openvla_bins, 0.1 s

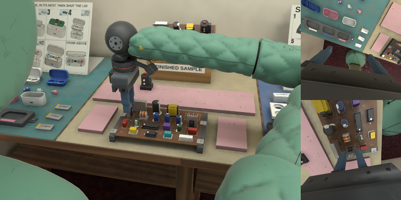R -65 15 872, 5 85 52, -24 51 -82, 29. L -403 -166 824, 4 86 51, 99 2 -12, 110. Camera 1350, -4 -86 -52

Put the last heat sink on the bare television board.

128 129 129 129 127 130 45 128 128 128 128 128 128 255
